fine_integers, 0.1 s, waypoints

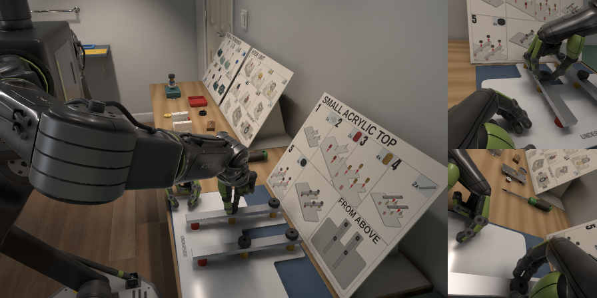R 434 -205 61, 1 1 -100, 44 90 1, 18, tips 16 32 124, 24 64 125, 6 67 125, -10 41 57, -21 40 52. L 329 -122 28, 0 -71 -70, -100 1 0, 20, tips 15 -29 124, 24 -64 125, 6 -65 125, -10 -40 67, -21 -39 60. Base. Camera 278 -810 544, 20 86 -47, 97 -22 0
43383,-20496,6136,7139,30497,124,1849,1585,3212,12355,2429,6398,12481,643,6723,12528,-1013,4096,5710,-2141,4041,5204,32904,-12188,2810,17461,-17688,7325,2042,1525,-2920,12419,2369,-6424,12535,633,-6499,12547,-974,-4004,6652,-2067,-3894,5974,0,0,0

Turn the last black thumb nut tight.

43524,-20586,6247,13369,28363,86,395,1590,4830,11770,2229,5446,12180,611,5457,12037,-1010,4254,5604,-2100,4036,5230,32981,-12028,2174,17545,-17655,7140,2244,1519,-2906,12383,2379,-6380,12508,606,-6863,12759,-992,-4012,6594,-2115,-3937,6071,-19,-75,-5
